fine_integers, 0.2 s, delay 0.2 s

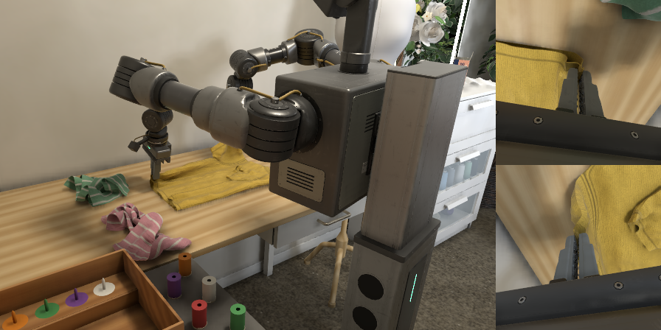R 613 -194 887, 20 -3 -98, -96 21 -20, 4. L 645 126 827, 19 -4 -98, 96 -21 19, 5. Base. Camera -404 852 1392, 61 -69 -39, -74 -67 4
61347,-19432,88662,-18843,23309,-2184,435,64486,12602,82712,23226,18765,1868,505,0,0,0

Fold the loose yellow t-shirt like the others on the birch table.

55149,-18029,90403,-18391,22732,-3325,638,62230,13079,83436,22530,18225,2778,636,-14,0,1
